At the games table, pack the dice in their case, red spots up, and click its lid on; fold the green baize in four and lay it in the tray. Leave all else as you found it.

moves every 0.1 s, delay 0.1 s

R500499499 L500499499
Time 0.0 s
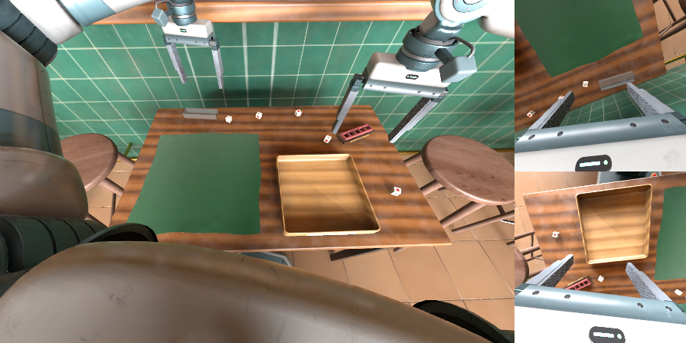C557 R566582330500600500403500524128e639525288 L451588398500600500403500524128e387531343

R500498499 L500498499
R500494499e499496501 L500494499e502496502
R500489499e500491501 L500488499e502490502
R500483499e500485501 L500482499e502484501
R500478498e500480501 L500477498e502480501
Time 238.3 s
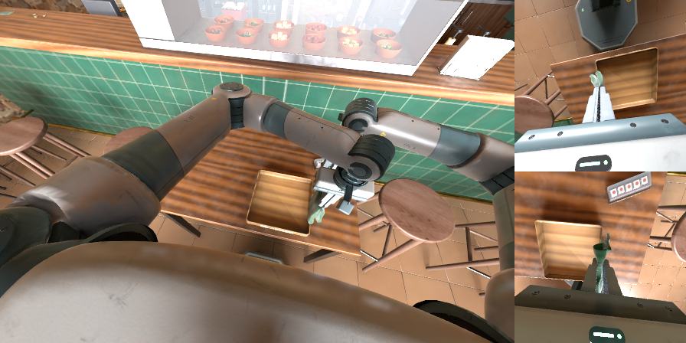C557 R561640333498600495596500470013e634575292 L552634303501600505404500529003e481573348

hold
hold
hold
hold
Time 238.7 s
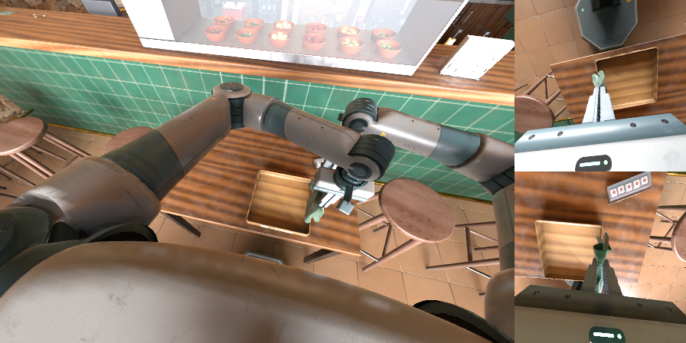C557 R561640333498600495596500470013e634575292 L552634303501600505404500529003e481573348

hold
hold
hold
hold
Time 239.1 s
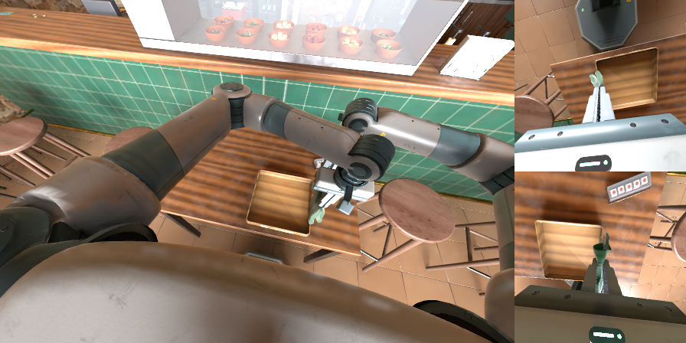C557 R561640333498600495596500470013e634575292 L552634303501600505404500529003e481573348

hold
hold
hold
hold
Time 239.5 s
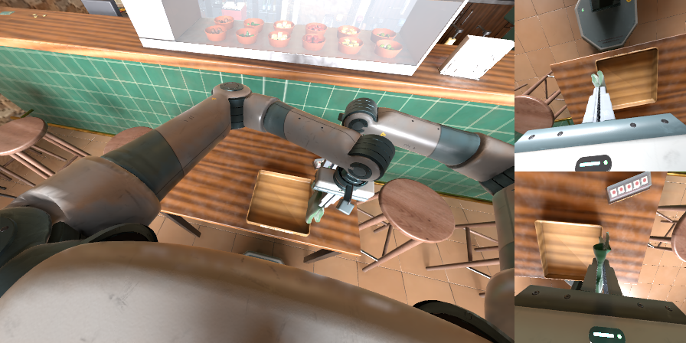C557 R561640333498600495596500470013e634575292 L552634303501600505404500529003e481573348

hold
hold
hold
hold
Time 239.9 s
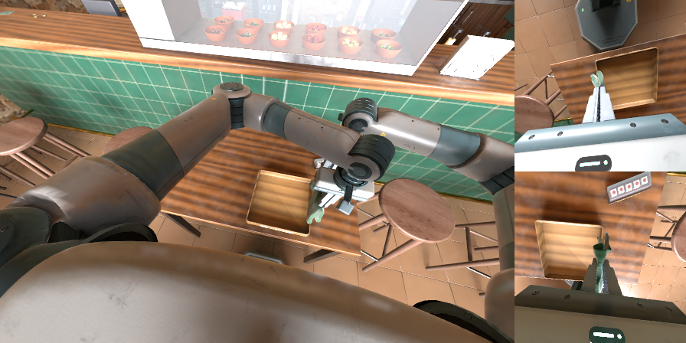C557 R561640333498600495596500470013e634575292 L552634303501600505404500529003e481573348

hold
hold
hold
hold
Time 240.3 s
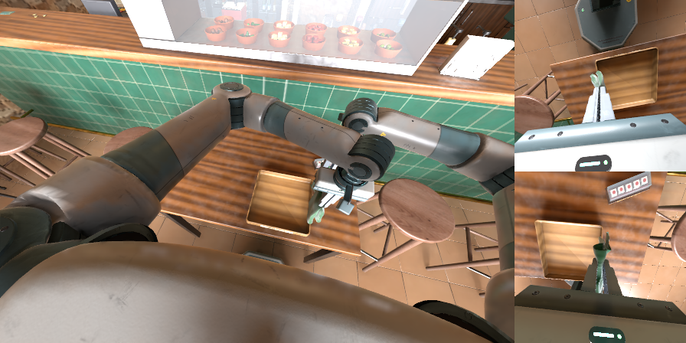C557 R561640333498600495596500470013e634575292 L552634303501600505404500529003e481573348

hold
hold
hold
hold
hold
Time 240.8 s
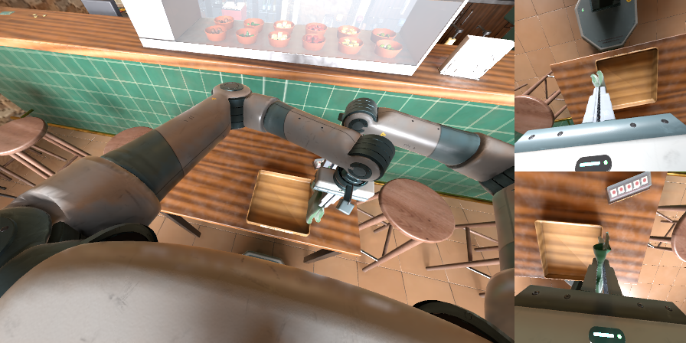C557 R561640333498600495596500470013e634575292 L552634303501600505404500529003e481573348

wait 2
R493507499 L493507499
R487516499 L486516500
R481525500500499500500 L479526500
R478529501 L475530501
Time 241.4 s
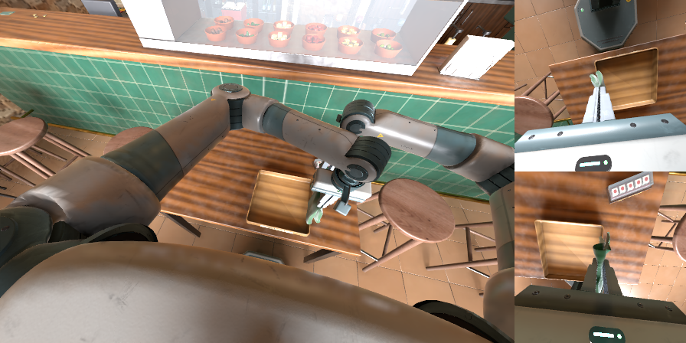C557 R557645333498600495596500470013e631578294 L548638304501600505404500529003e478576348

R475531501 L472533501500499500500
R473532502 L470533503
R471532503 L468534504
R470532504 L467533506
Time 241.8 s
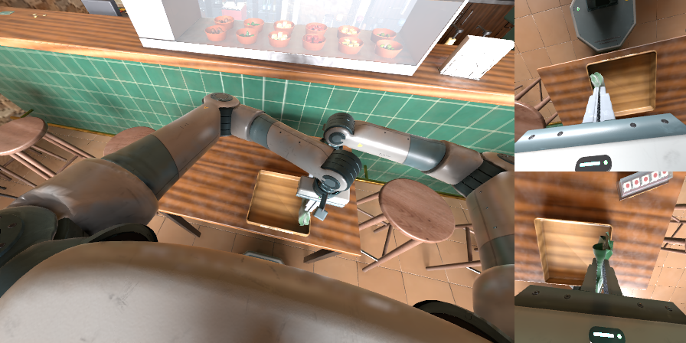C557 R550654334498600495596500471013e624586297 L540649305502600505404500528003e468584349

R469531505 L466533506
R469531506 L466533506
R470531506 L465533506e462514501
R470531505 L466533506
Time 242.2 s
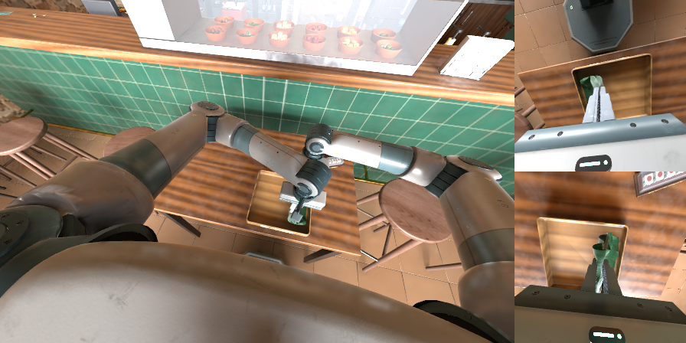C557 R539667336498600494596500471013e615593301 L528662307502600505404500528003e456590350

R470531506 L466533507
R470531505 L466533507
R470529506 L466532507
R471527505 L467530506
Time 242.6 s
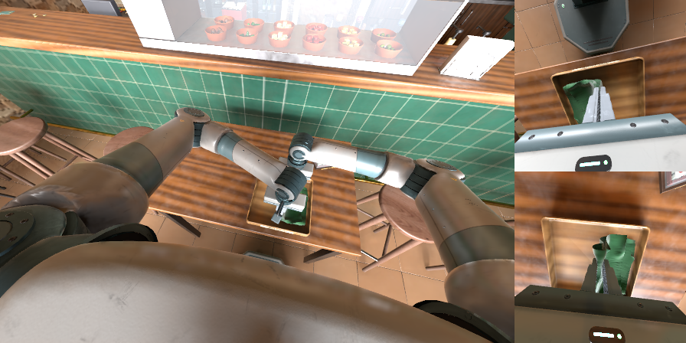C557 R530677338498600495596500471013e605600304 L518672310502600505404500528003e443595349

R474521505 L470526506
R477517504 L473523505
R480512504 L476519505e474503497
R482510503501499500500 L479516504e478501497
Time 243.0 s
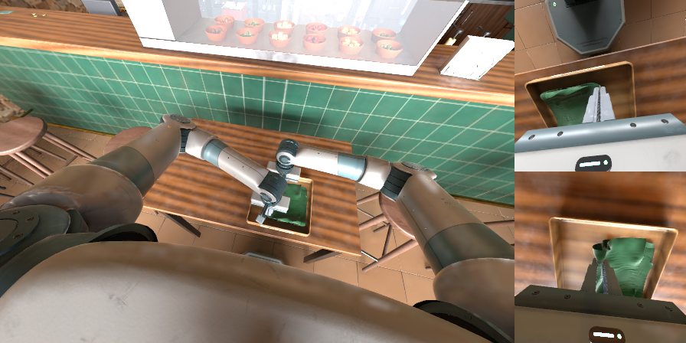C557 R522684340498600495596500471013e597605306 L508681312502600505404500528003e433598347

L485510502e485499499
R494502500
L498501499
hold
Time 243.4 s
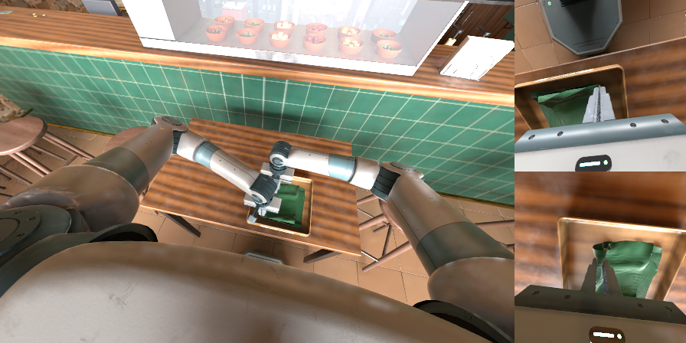C557 R518686341499600495596500472013e594606306 L503685313502600505404500528003e429598346

hold
hold
R496499500500500500519 L498499499500500500519
R492498501500500500540 L497498500500500500533
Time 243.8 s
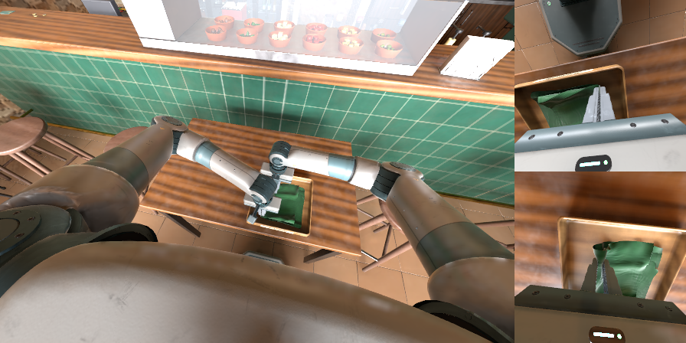C557 R518686341499600495596500472013e594606307 L503685313501600505404500528003e429598347

R488496502500500500532 L496496500
R487492503500500500508 L495492501500500500514
R489483502e492490510 L496483500
R493471501 L497473500
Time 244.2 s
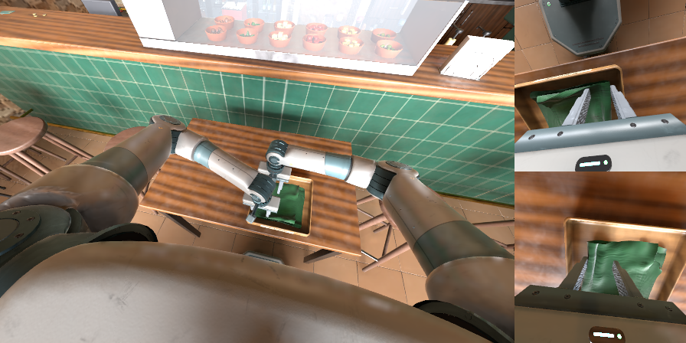C557 R514684342499600495596500472060e590605309 L502683314502600505404500528050e427597347

R495455501 L498458500
R496443500 L498446499e500469513
R495435500 L498438499e501463515
R495435500 L498437499e502460515
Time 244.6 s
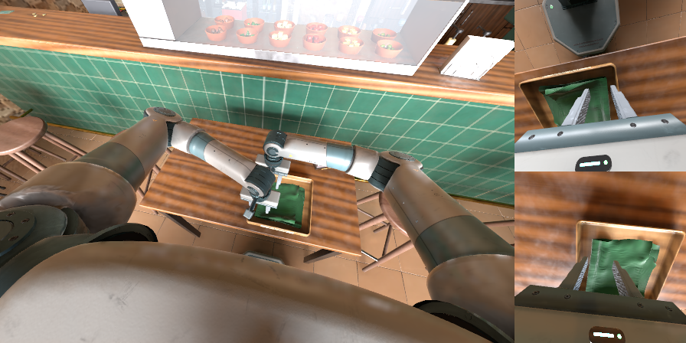C557 R512670343498600496596500472060e591596313 L501669314502600505404500528050e427588351

R495443500 L497445499e502465512
R497455500 L497457499e501471509
R498472499 L499474499
hold
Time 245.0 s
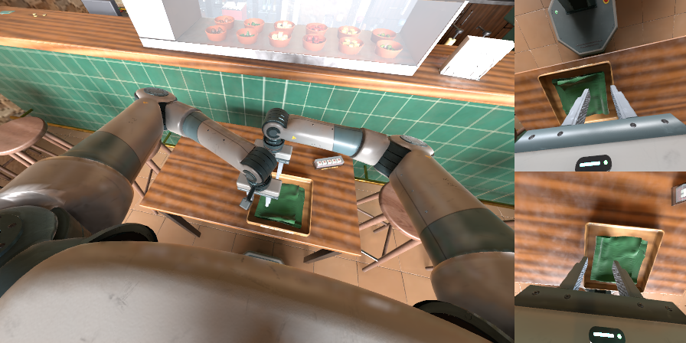C557 R511651343498600496596500472060e591588317 L500651314502600505404500528050e428577354

hold
L500499499
hold
hold
R507503498500504500497
